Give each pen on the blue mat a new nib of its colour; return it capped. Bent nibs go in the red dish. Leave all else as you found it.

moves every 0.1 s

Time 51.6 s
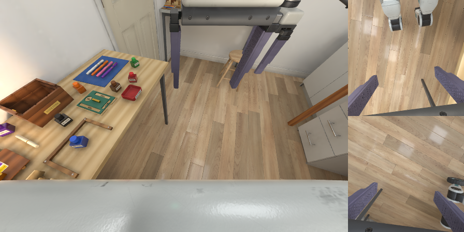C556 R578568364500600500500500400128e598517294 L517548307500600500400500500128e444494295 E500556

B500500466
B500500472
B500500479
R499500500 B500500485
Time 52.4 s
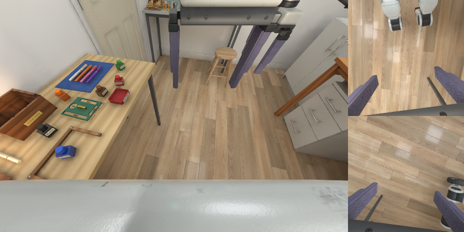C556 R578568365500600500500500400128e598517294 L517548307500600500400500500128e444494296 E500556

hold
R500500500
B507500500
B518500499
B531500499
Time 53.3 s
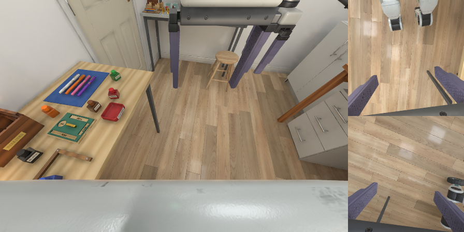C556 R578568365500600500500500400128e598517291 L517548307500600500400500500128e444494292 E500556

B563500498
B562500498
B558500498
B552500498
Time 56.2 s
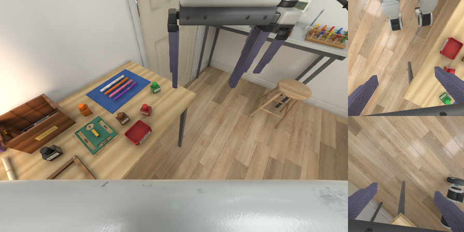C556 R577568365500600500500500400128e597517294 L517548307500600500400500500128e444494295 E500556

B510501581
B510501582
R500500501 B510501583
B510501583
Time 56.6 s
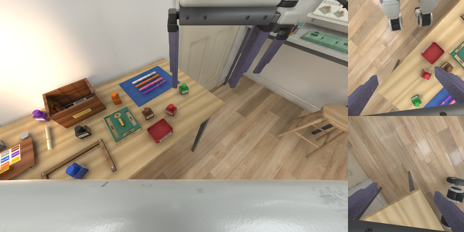C556 R577568365500600500500500400128e594517298 L517548307500600500400500500128e441494294 E500556

B510500582
B510500581
B509501579
B509501576
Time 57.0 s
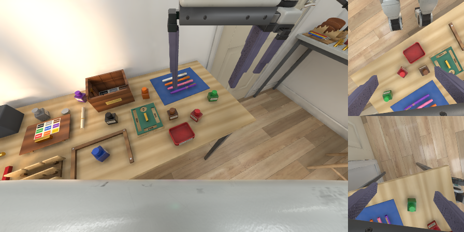C556 R577568365500600500500500400128e597517294 L517548307500600500400500500128e443494296 E500556

B509501572
B508500568
B508500564
B507500559
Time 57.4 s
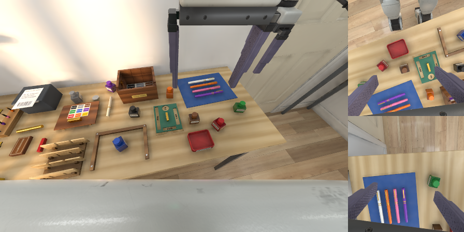C556 R577568365500600500500500400128e597517294 L517548307500600500400500500128e444494296 E500556

B506501553
B506501547
R501500499 B505500540
L501500500 B504500534
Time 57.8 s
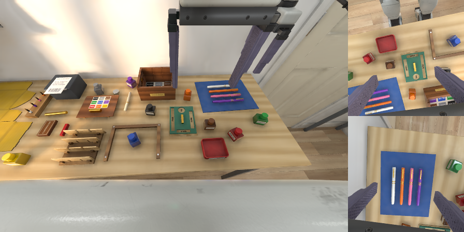C556 R577568365500600500500500400128e597517294 L517548307500600500400500500128e444494296 E500556

B503500527
B502500519
B501500511
R502500499
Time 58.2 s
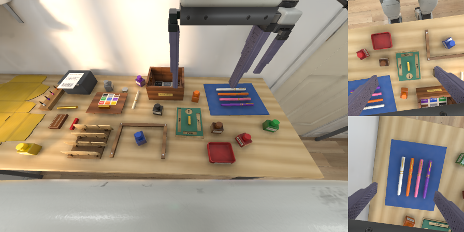C556 R577568365500600500500500400128e597517294 L517548307500600500400500500128e444494296 E500556

hold
hold
hold
R500501500500500500460 L499500501500500499460
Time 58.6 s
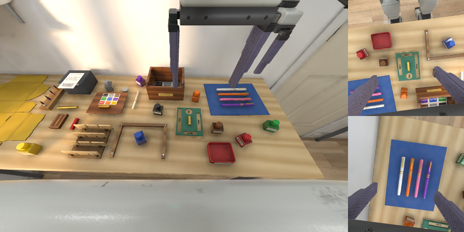C556 R578568365500600500500500400128e598517294 L517548307500600500400500500128e444494296 E500556

R500509501500500500460 L495500506498500495460
R499519503500500500460 L489501514495500490460
R497532506500500500460 L480501523492501484460
R496541508500499500460 L475501529490501479460
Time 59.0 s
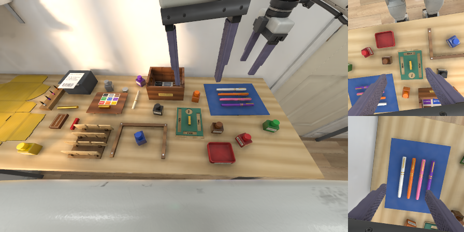C556 R577576366500600500500500400088e598520295 L512548313515599493401515500088e432500299 E500556

R496546508500499500460 L472500532490501476460
R497544507500500500460 L472499533489501476460
R498535505500500500471 L472498533489501476473
R499524504 L473498532490501477500
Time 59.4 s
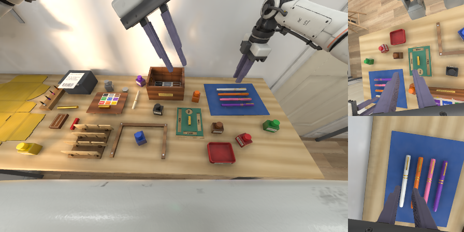C556 R576594369500600500501500400025e596529297 L500547327548585477413549496029e411516299 E500556

R499512503 L478498526492500482500
L485499518495500488500
L493499508498501494500
L498500502
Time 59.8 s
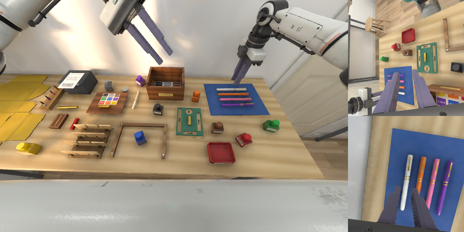C556 R576597369500600500501500400025e595530297 L493547336564571470425565492029e407525299 E500556

hold
L500500500
R500501500
R498509500
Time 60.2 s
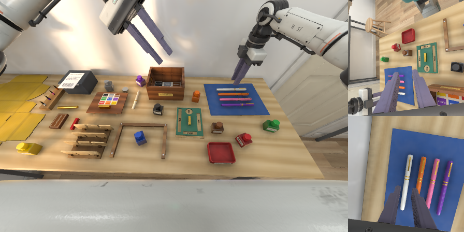C556 R576597369500600500501500400025e595530297 L493547336564571470425565492029e407525299 E500556

R497517499
R496522499
R497524500
R498522500
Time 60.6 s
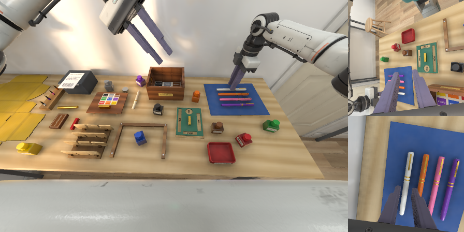C556 R574606369500600500501500400025e595534297 L493547336564571470424565492029e407525299 E500556

R500518500
R500510500
hold
hold
